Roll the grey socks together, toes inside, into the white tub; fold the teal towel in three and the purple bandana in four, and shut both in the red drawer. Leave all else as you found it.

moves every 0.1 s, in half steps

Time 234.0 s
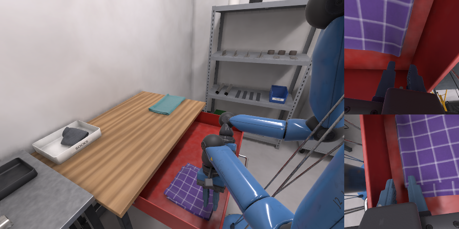C530 R548644367483581444413515548024e624580358 L528644331496593463587485452024e551584276

R486474511518500503510 L481472503511500507510
R477474519531502504500 L470470505520500509500
R470464528544502505504 L459460507530500514514
R466456533554502506500 L452454507536502515500
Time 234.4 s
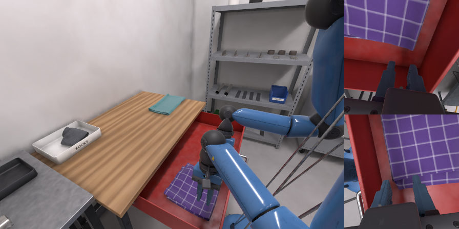C530 R543637373481593468414500550038e628579361 L521637332488597481587501451024e554583269

R464452537556504507500 L450450508538502516516
R464450537554504506500 L450450508538502516500
R466452533548502505500 L455454507536502515500
R474464526536502505500 L467466507526502512500
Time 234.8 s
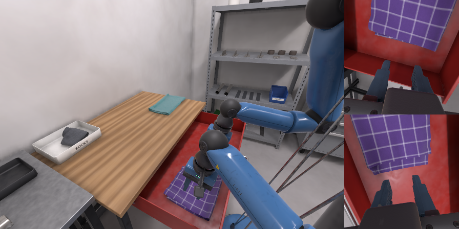C530 R536626380477597505415477548038e629580369 L511626334478597508585523453040e560582260

R483476518524502504503 L477478505517500508500
R493490507513500501500 L488488503
R498498501
hold
